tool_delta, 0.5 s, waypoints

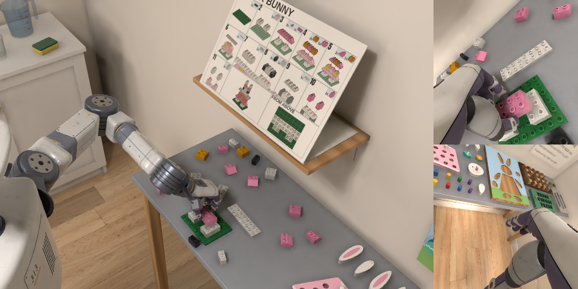R -28 917 373, 0 100 0, 100 0 6, 96, tips 15 -12 123, 21 106 124, 4 106 125, -13 107 122, -28 104 102. L -32 1095 939, 0 100 0, -82 0 -57, 15, tips 15 -25 124, 15 -65 125, 7 -45 63, -10 -42 56, -22 -42 51. Base. Camera 1944, 0 66 75, 100 0 0

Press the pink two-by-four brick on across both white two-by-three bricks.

R500500500 L500499511500500501485t502478493i503521492m500500500r500500500l500500500 B500500500
